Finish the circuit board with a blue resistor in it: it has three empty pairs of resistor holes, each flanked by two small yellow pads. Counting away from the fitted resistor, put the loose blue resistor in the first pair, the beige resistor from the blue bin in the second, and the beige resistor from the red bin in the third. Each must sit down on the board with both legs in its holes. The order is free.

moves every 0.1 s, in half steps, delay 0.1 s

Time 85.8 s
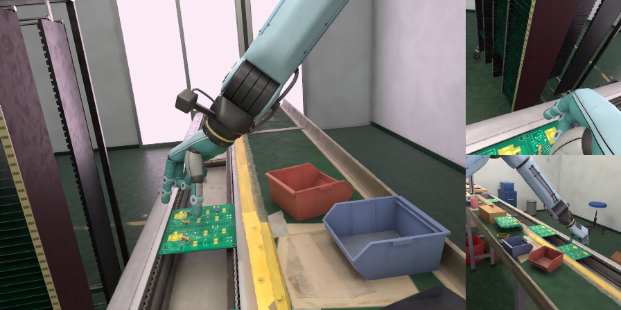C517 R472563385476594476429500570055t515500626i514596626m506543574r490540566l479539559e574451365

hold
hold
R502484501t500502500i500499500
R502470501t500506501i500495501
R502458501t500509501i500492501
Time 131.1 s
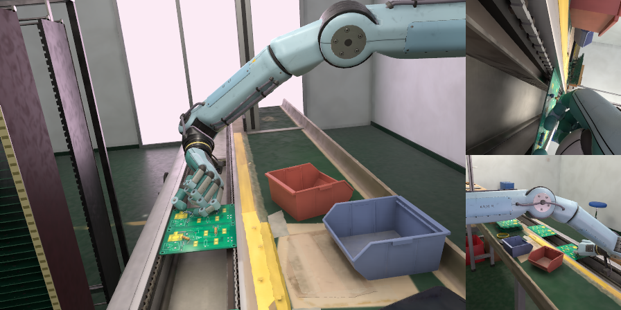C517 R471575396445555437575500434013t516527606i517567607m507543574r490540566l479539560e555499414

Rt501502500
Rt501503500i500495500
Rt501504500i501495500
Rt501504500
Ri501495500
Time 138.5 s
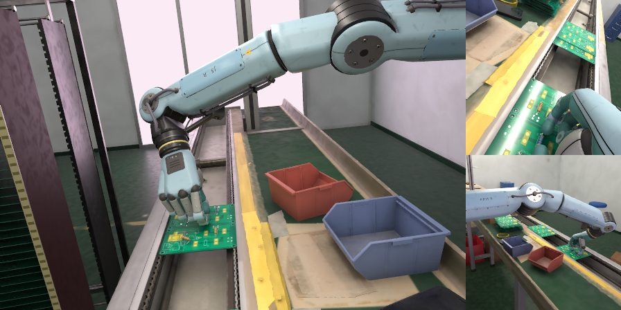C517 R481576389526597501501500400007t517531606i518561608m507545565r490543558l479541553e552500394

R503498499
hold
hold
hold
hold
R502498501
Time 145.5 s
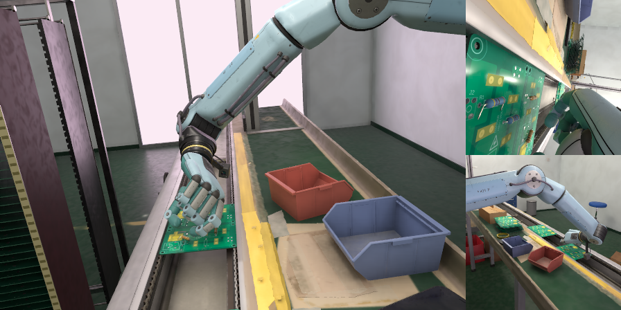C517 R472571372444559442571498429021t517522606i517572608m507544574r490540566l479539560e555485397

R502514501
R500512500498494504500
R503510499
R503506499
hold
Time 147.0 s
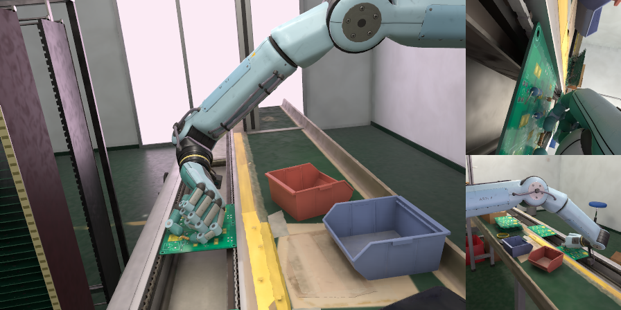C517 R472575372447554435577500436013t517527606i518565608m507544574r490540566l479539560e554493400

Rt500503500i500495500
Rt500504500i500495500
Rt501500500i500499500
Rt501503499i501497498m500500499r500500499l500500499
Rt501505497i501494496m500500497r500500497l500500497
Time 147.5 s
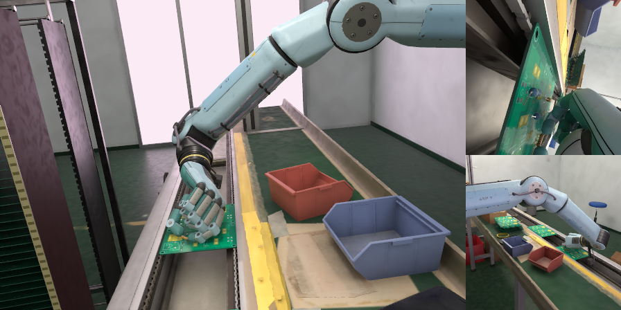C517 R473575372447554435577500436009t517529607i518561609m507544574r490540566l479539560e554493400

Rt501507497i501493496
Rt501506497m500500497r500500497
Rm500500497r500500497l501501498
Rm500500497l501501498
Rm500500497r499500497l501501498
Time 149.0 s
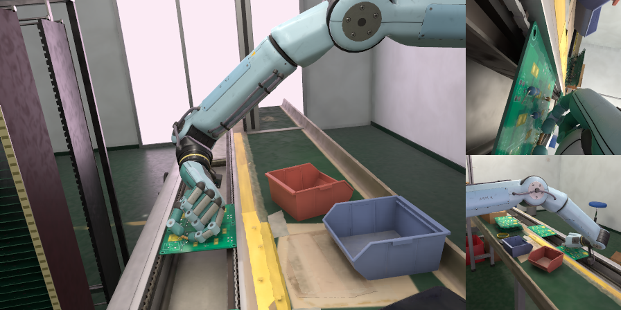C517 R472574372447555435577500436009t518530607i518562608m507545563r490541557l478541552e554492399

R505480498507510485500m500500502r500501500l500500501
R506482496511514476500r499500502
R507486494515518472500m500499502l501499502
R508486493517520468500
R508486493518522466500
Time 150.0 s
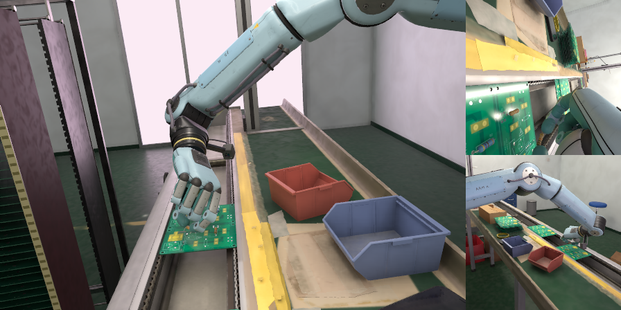C517 R475570371460582459557487419009t517530607i518562608m507544566r490542558l478541553e555482390

R508496493518522466500
R508496493516524465500
R507498494516524465500
R508498493516522465500
R507498494516522465500
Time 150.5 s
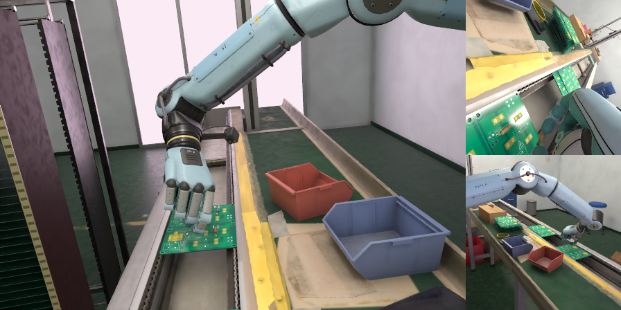C517 R477570371478594476539486409009t517530607i518562608m507544566r490542558l478541553e556482385

R509498495519522465500
R509498495519522465500
R507498494518522466500
R509500495516522465500
R509500495516522465500
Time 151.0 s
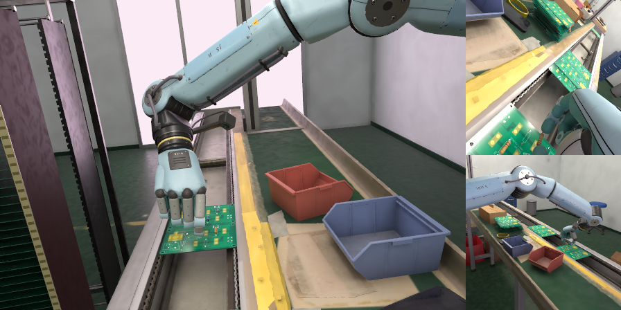C517 R479571370500599490521490403009t517530607i518562608m507544566r490542558l478541553e555486382

R507500494515520467500
R506502496514518469500
R505504498511514476500
R505506498508510484500
R503506497504506491500
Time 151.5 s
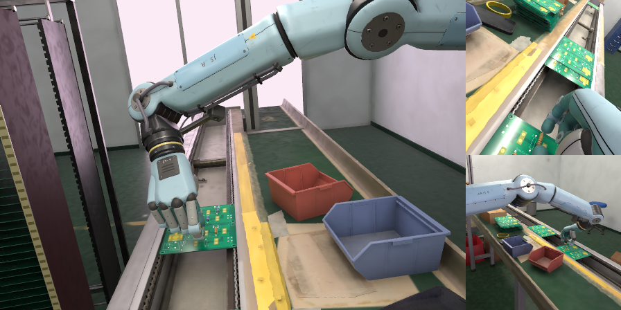C517 R481572370522598499506498400009t517530607i518562608m507544566r490542558l478541553e553495382

R503508499
hold
hold
hold
R503498499
R504500500
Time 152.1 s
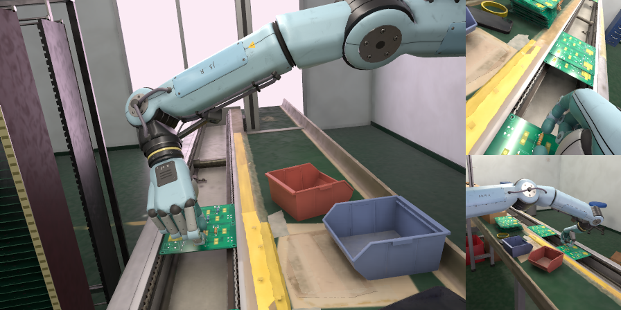C517 R481573370526597501503500400009t517530607i518562608m507544566r490542558l478541553e553498383

R504502500
R503504499
hold
hold
hold
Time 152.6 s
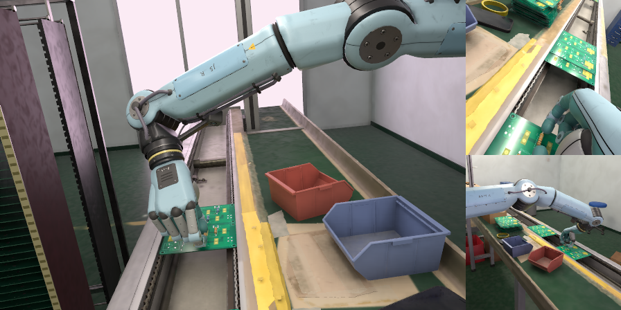C517 R481574370526597501503500400009t517530607i518562608m507544566r490542558l478541553e553498383

R503498499
R503500499
hold
R503502499
hold
R502500501
R502500501
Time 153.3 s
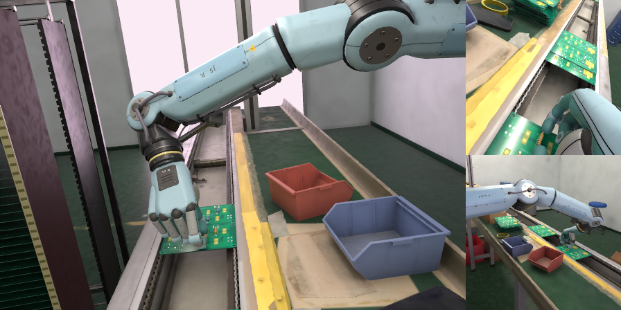C517 R481575369526597501503500400009t517530607i518562608m507544566r490542558l478541553e553498383

hold
hold
hold
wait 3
R503498499
hold
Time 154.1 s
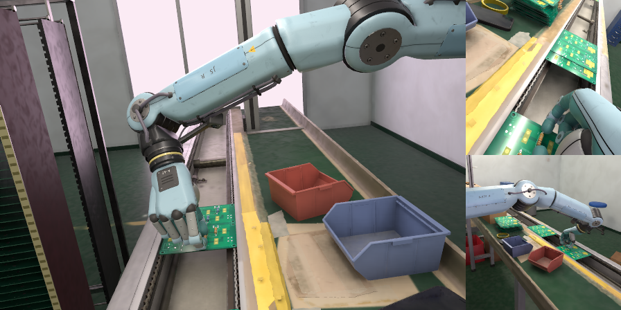C517 R481575370526597501503500400009t517530607i518562608m507544566r490542558l478541553e553499383

hold
hold
R502498501
hold
hold
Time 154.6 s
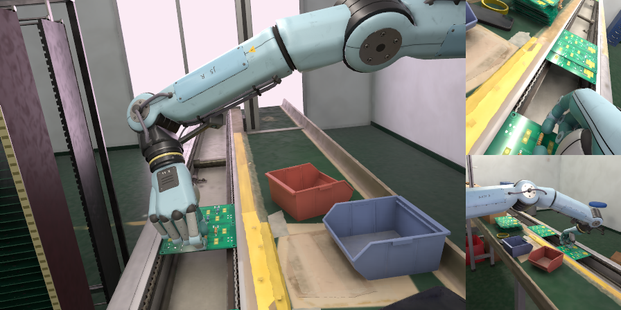C517 R481576370526597501503500400009t517530607i518562608m507544566r490542558l478541553e553499383

R503496499
hold
hold
hold
hold
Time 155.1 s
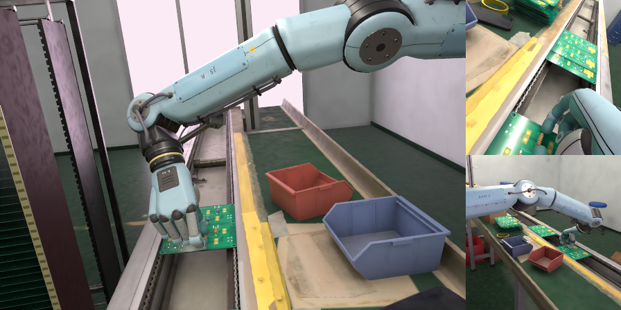C517 R482575369526597501503500400009t517530607i518562608m507544566r490542558l478541553e553499383

hold
R503498499
hold
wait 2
R502494501
R502492501
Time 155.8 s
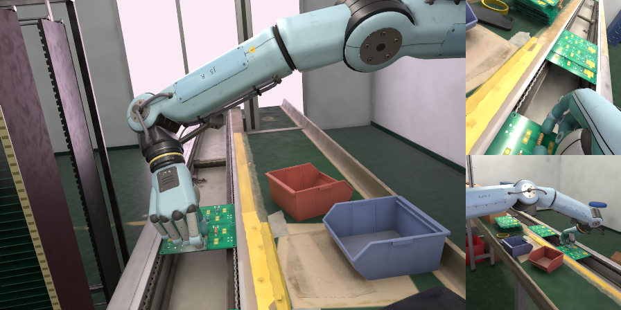C517 R482576369526597501503500400009t517530607i518562608m507544566r490542558l478541553e553498383

hold
R501494498
hold
hold
hold
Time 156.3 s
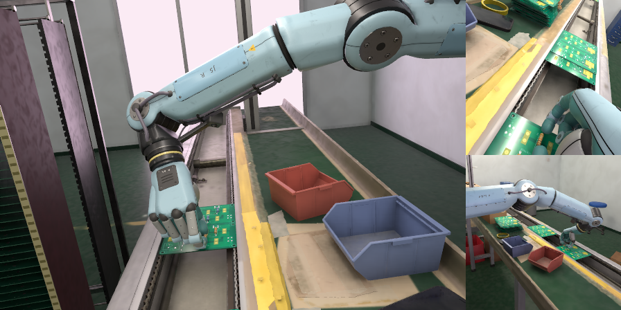C517 R481575369526597501503500400009t517530607i518562608m507544566r490542558l478541553e553498383

hold
R503498499
R503500499
hold
R502500501
R502500501t500503498i501495499
hold
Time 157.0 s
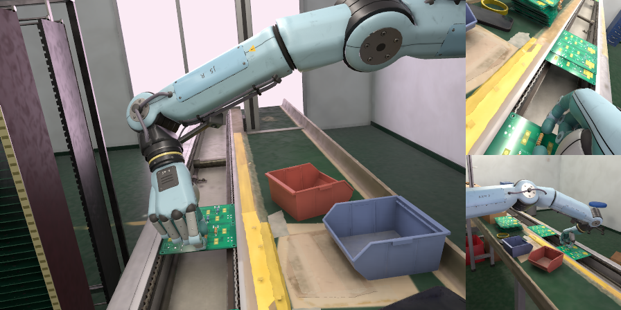C517 R481575369526597500503500400009t517530607i518562608m507544566r490542558l478541553e553498383

R502502501
Rt500503499i500496498
Rt500503499i500496498
Rt500501501i500498501m499500509r500498508l500498507
Rt500503502i500497502
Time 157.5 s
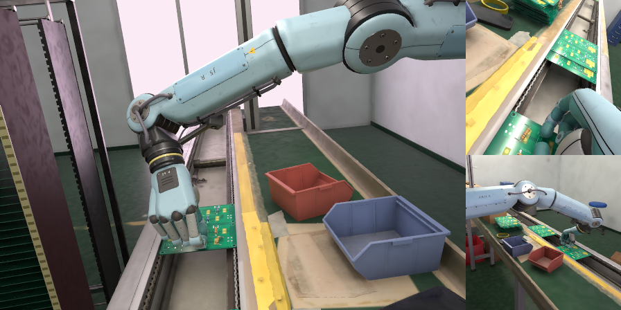C517 R481576369526597500503500400000t517534605i519555606m507544566r490542559l478541553e553499383

Rt500503502i500497502
Rt500504501i500496500l501500501
Rt500499500i499505500
R503492499t500495499i499509499
R503486499t500491501i499512500
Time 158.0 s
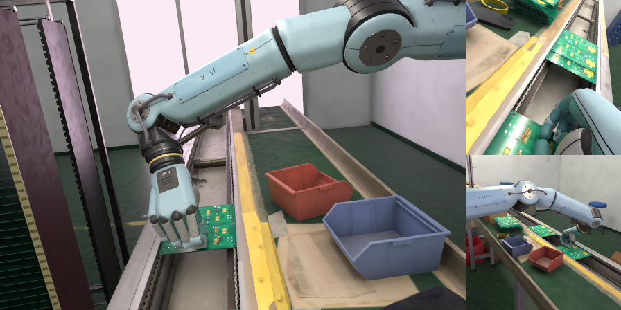C517 R481576369526597501503500400000t517536607i519555608m506544574r490540566l479539560e553499383

R502474501t500490500i499512500
R502462501t500491500i499511500
R502450501t500493500
R503446499t499496500
R503460499
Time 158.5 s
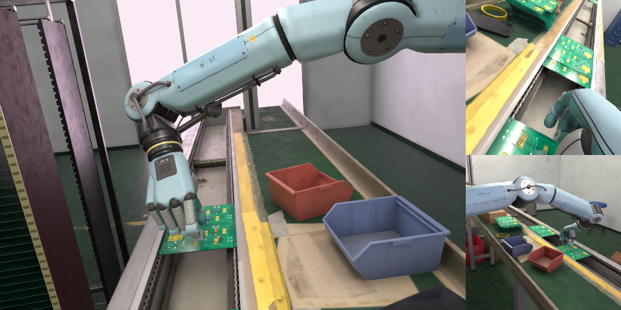C517 R481569369526597500503500400019t517523607i517571608m506544574r490540566l479539560e553495382

R503476499
hold
hold
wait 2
Rt501498504i499503506
Rt501489513i497513514
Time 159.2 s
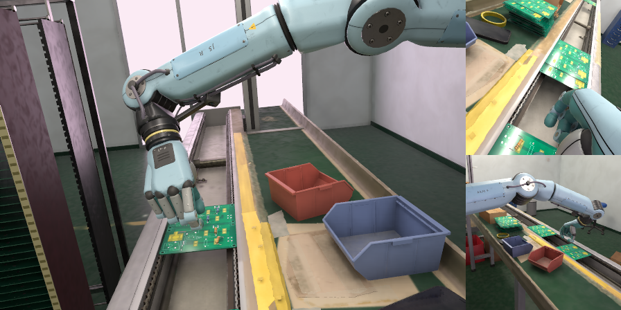C517 R481566369526597501503500400021t516522607i517572608m506544574r490540566l479539560e554492382

Rt503477517i498526516
Rt498470512i500528509
Rt499477504i501518502
Rt498488500i501507499
Rt499495499
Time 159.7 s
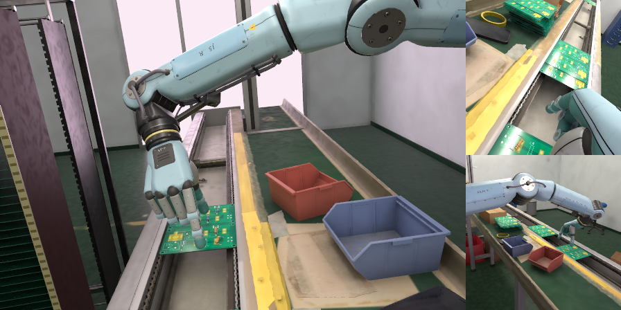C517 R481566369526597500503500400068t517491624i515604624m506544574r490540566l479539560e554492382

hold
R502496501499502502500t499506501i500499500
R511486501500508509500t499510501i499495501
R520474500502514519500t500513501i500493501
R529462500503520528500t500511500i500491501
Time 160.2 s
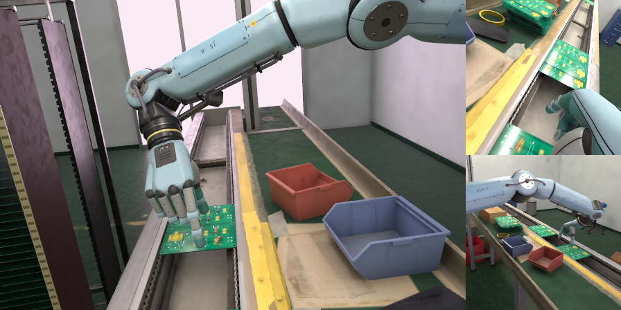C517 R482565370524597500501500400062t515496624i515602625m506544574r490540566l479539560e554490381

R532460502504522530500t500511500i500490501
R534460503504524530500t500511500i500489500
R534464503504522528500t500511500i500489500
R525474503503516521500t500511500i500489500
Rt500511500i500490500
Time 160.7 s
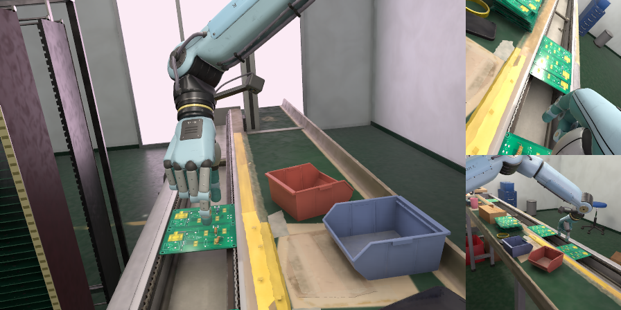C517 R487558370503600499485500401037t515513624i515585625m506544574r490540566l479539560e564464371

Rt500509500i500489500
Rt500507500i500489500
R503496499t500501500i500496500
Rt501511497i501486497m500500498r500501498l500500498
Rt500501500i500498500m501500500r501500500l501500500
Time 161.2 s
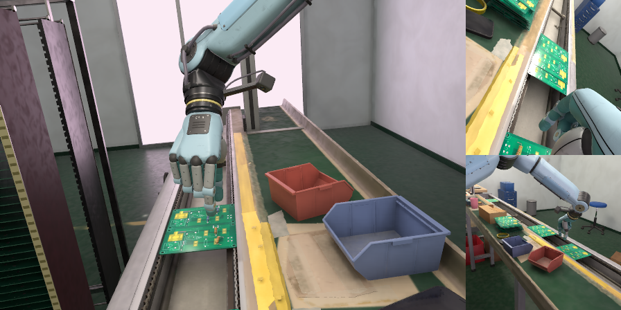C517 R488557370500600500482500402020t515523624i515572625m506544574r490540566l479539560e567459369

R503504499t500504499i500495499l501500500
R503514499500502500500t500511497i501489497m500500498r500500498l500500499
R503528499t499497501i499501501m500500501r499500500l500500501
R503542499500504500500l500500501
R504548502m500500502r500500502
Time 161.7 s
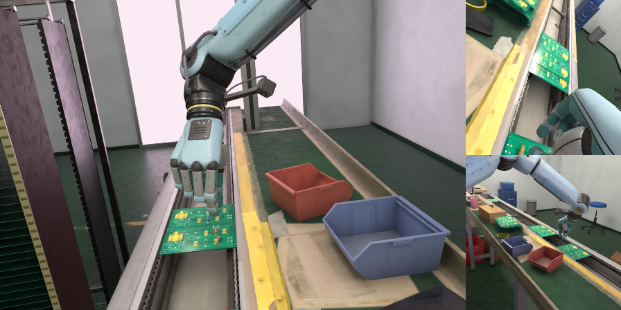C517 R488560370500600500482500402008t515531623i516563624m507544573r490540565l479539559e566460369

R504548502500504500500i500503500
R502542501
R503536499
R503526499
R503516499
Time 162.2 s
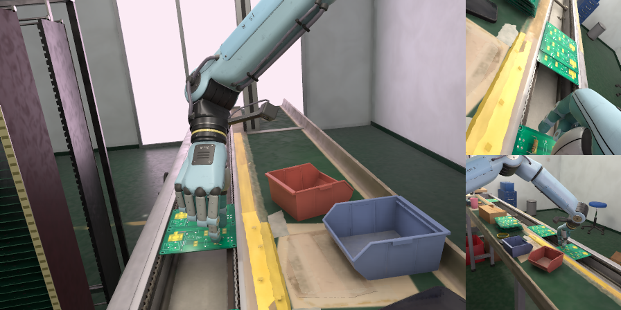C517 R488570370500600500480500402017t514524625i515569625m507544575r490540566l479539560e564466369

R503512499
R503508499
hold
R502502501
Rt501500500
